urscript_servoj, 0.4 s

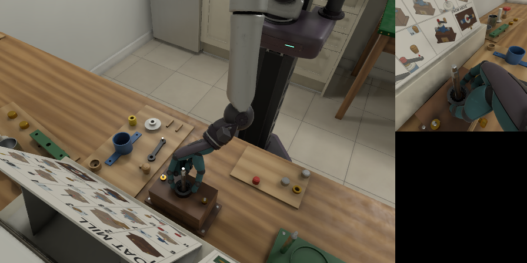R joints 0 66 14 90 58 -43 16, 690 25 92, 58 22 -79, 35 -94 0, 27, tips 15 17 124, 15 74 125, 6 45 63, -10 43 56, -22 42 51. Torso joints 798. Base. Camera 1005 242 730, -58 -33 -74, -52 85 3
servoj([0.0030, 1.1442, 0.2404, 1.5758, 1.0197, -0.7500, 0.2851])
rq_move(182)
set_thumb([0.015, 0.017, 0.124])
set_index([0.015, 0.074, 0.125])
set_middle([0.006, 0.045, 0.063])
set_ring([-0.010, 0.043, 0.056])
set_little([-0.022, 0.042, 0.051])
set_torso([0.798])
set_base([0.000, 0.000, 0.0000])

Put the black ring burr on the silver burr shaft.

servoj([0.0025, 1.1522, 0.2395, 1.5702, 1.0160, -0.7498, 0.2874])
rq_move(158)
set_thumb([0.015, 0.009, 0.125])
set_index([0.015, 0.082, 0.125])
set_middle([0.006, 0.044, 0.065])
set_ring([-0.010, 0.041, 0.058])
set_little([-0.021, 0.042, 0.051])
set_base([0.000, 0.000, 0.0001])
